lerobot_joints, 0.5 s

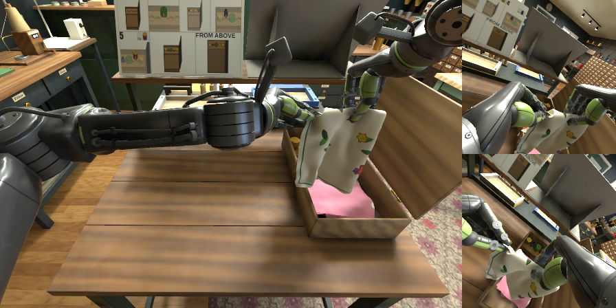R joints 139 54 -118 104 95 -69 45, 504 -241 321, 1 0 -100, 100 5 1, 0, tips 15 31 123, 21 46 124, 8 46 125, -13 47 122, -28 49 109. L joints 96 17 -83 109 34 -59 144, 497 -149 322, 19 -89 -41, -98 -20 -1, 0, tips 13 -39 125, 22 -51 126, 5 -48 125, -12 -47 122, -27 -49 109. Torso joints 358. Base. Head 0 40. Camera 108 10 541, 76 -1 -65, 0 -100 1
{"right_j1.pos": 139.3, "right_j2.pos": 53.6, "right_j3.pos": -117.7, "right_j4.pos": 103.5, "right_j5.pos": 94.5, "right_j6.pos": -69.0, "right_j7.pos": 45.1, "right_grip.pos": 0, "right_thumb_x.pos": 15.0, "right_thumb_y.pos": 30.9, "right_thumb_z.pos": 123.4, "right_index_x.pos": 21.3, "right_index_y.pos": 45.8, "right_index_z.pos": 124.1, "right_middle_x.pos": 7.6, "right_middle_y.pos": 46.5, "right_middle_z.pos": 125.2, "right_ring_x.pos": -13.0, "right_ring_y.pos": 47.0, "right_ring_z.pos": 121.9, "right_little_x.pos": -27.7, "right_little_y.pos": 48.6, "right_little_z.pos": 109.3, "left_j1.pos": 95.6, "left_j2.pos": 17.0, "left_j3.pos": -83.2, "left_j4.pos": 108.8, "left_j5.pos": 34.3, "left_j6.pos": -58.8, "left_j7.pos": 144.2, "left_grip.pos": 0, "left_thumb_x.pos": 13.4, "left_thumb_y.pos": -39.2, "left_thumb_z.pos": 125.5, "left_index_x.pos": 21.9, "left_index_y.pos": -50.7, "left_index_z.pos": 125.8, "left_middle_x.pos": 4.7, "left_middle_y.pos": -48.2, "left_middle_z.pos": 125.5, "left_ring_x.pos": -12.4, "left_ring_y.pos": -47.3, "left_ring_z.pos": 121.7, "left_little_x.pos": -27.1, "left_little_y.pos": -49.1, "left_little_z.pos": 109.5, "t1.pos": 358.4, "forward.pos": 0.0, "left.pos": 0.0, "turn_left.pos": 0.0, "pan.pos": 0.0, "tilt.pos": 40.1}

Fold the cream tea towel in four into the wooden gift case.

{"right_j1.pos": 139.3, "right_j2.pos": 53.6, "right_j3.pos": -117.7, "right_j4.pos": 103.5, "right_j5.pos": 94.6, "right_j6.pos": -69.0, "right_j7.pos": 45.1, "right_grip.pos": 0, "right_thumb_x.pos": 18.3, "right_thumb_y.pos": 57.5, "right_thumb_z.pos": 113.3, "right_index_x.pos": 19.0, "right_index_y.pos": 31.8, "right_index_z.pos": 116.5, "right_middle_x.pos": 5.2, "right_middle_y.pos": 38.4, "right_middle_z.pos": 120.6, "right_ring_x.pos": -13.0, "right_ring_y.pos": 46.8, "right_ring_z.pos": 121.7, "right_little_x.pos": -27.6, "right_little_y.pos": 48.5, "right_little_z.pos": 109.3, "left_j1.pos": 95.7, "left_j2.pos": 17.4, "left_j3.pos": -83.0, "left_j4.pos": 109.0, "left_j5.pos": 34.5, "left_j6.pos": -58.7, "left_j7.pos": 144.0, "left_grip.pos": 0, "left_thumb_x.pos": 19.3, "left_thumb_y.pos": -73.8, "left_thumb_z.pos": 109.0, "left_index_x.pos": 18.8, "left_index_y.pos": -31.3, "left_index_z.pos": 117.0, "left_middle_x.pos": 5.0, "left_middle_y.pos": -39.8, "left_middle_z.pos": 121.0, "left_ring_x.pos": -12.4, "left_ring_y.pos": -47.8, "left_ring_z.pos": 121.7, "left_little_x.pos": -27.0, "left_little_y.pos": -49.0, "left_little_z.pos": 109.5, "t1.pos": 358.4, "forward.pos": 0.0, "left.pos": 0.0, "turn_left.pos": 0.0, "pan.pos": 0.0, "tilt.pos": 40.1}
